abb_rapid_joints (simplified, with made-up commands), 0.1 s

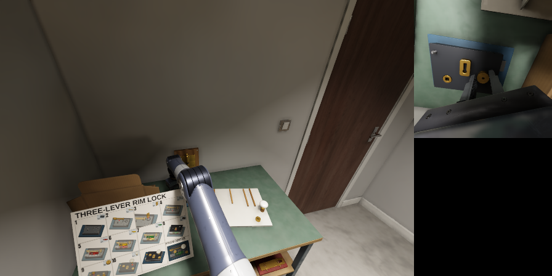R joints -7 73 34 0 74 -15, 705 85 58, -2 0 -100, -39 92 0, 29. Torso joints 582. Base. Camera 29 126 776, 84 -27 -47, -31 -95 0
MoveAbsJ [-7.4,73.4,33.7,0.0,73.8,-15.3], v10, fine, tool0;
g_MoveTo 29.4;
Set_torso [582.0];
Set_base [0.0,0.0,0.0];

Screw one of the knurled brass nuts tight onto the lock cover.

MoveAbsJ [-7.5,73.3,33.7,0.0,73.8,-15.3], v10, fine, tool0;
g_MoveTo 13.4;
Set_base [0.1,-0.1,0.0];
